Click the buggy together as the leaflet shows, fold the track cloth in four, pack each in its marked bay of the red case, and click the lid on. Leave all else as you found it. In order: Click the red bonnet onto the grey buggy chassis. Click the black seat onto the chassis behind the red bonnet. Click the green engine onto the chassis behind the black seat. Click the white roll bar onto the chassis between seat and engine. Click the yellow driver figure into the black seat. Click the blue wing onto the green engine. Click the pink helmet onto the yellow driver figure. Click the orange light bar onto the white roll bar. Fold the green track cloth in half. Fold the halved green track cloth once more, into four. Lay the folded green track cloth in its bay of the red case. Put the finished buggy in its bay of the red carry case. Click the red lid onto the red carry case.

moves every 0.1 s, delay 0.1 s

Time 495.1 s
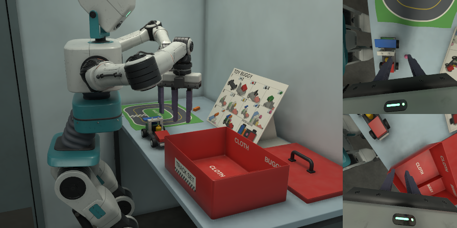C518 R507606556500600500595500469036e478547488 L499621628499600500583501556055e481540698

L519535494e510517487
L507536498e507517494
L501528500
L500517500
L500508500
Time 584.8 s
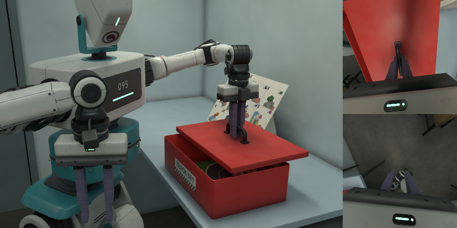C518 R459606406500600500400500495036e388553383 L548610526501600500593499538013e537551599

L476501491
L482502492
L490505495
L496507499
L499507500
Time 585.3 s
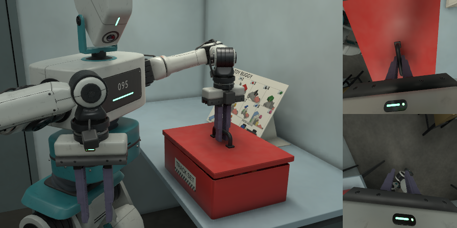C518 R459606406500600500400500495036e388553383 L538612522500600500593500537013e539551597

L500506500
L500506500
L500506500500499500500
hold
hold
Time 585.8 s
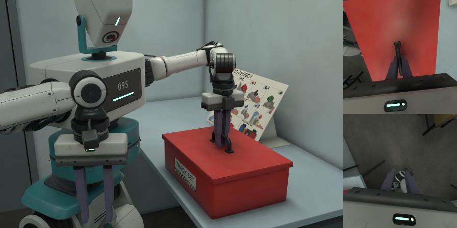C518 R459606406500600500400500495036e388553383 L538616522500600500593500537013e539553597

hold
L500505500500498500500
L500510501
L500512501
L500514501500498501500
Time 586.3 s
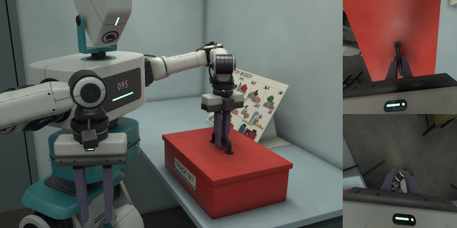C518 R458606406500600500400500495036e388553383 L538616522501600500593499538013e539553597

hold
hold
L499517502
L499520502
hold
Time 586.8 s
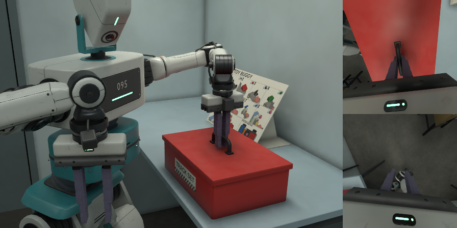C518 R458606406500600500400500495036e388553383 L538617522501600499592499538014e539553597

hold
hold
L500506502e500497500
L500498501501499501522
L500496501
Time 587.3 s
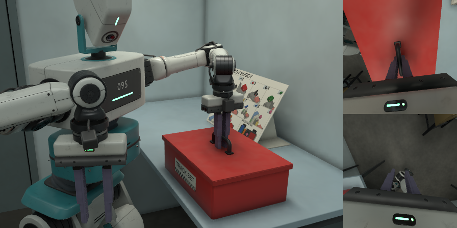C518 R459606406500600500400500495036e388553383 L538617522501600499592500538013e538552598

hold
hold
L500499500
hold
hold
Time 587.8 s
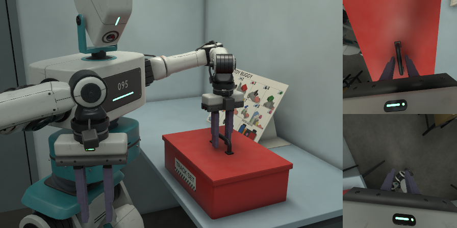C518 R459606406500600500400500495036e388553383 L538616522501600500592500539035e538552597

hold
L500496500
L500489500
L500479500
L500470500
L501462500
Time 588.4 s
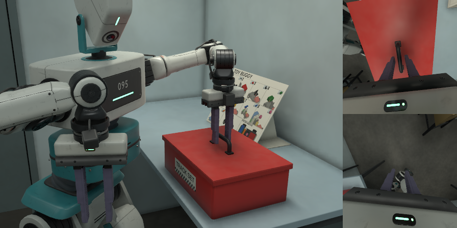C518 R459606406500600500400500495036e388553383 L538609522501600500592500539035e538549597

L500458500
L500460500
L500466500
L500477500
L500486500e499492496
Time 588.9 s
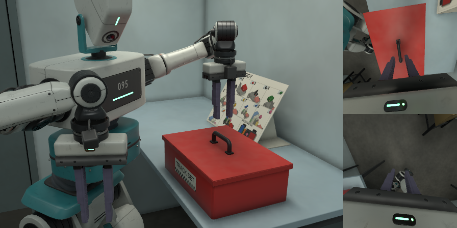C518 R459606406500600500400500495036e388553383 L538588522501600499592500539035e538542594

L500494500e498493499
Le499497499
hold
hold
L500500500
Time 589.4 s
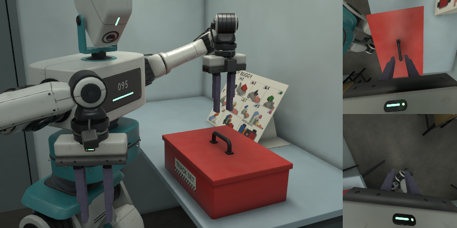C518 R459606406500600500400500495036e388553383 L538586522501600500592500539035e537540594

hold
hold
hold
hold
hold
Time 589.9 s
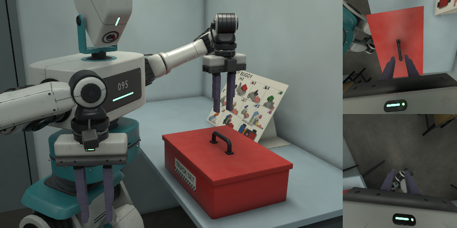C518 R459606406500600500400500495036e388553383 L538586522501600500592500539035e537540594

hold
hold
hold
hold
hold
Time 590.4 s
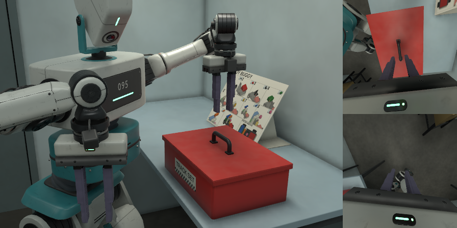C518 R459606406500600500400500495036e388553383 L538586522501600500592500539035e537540594

done
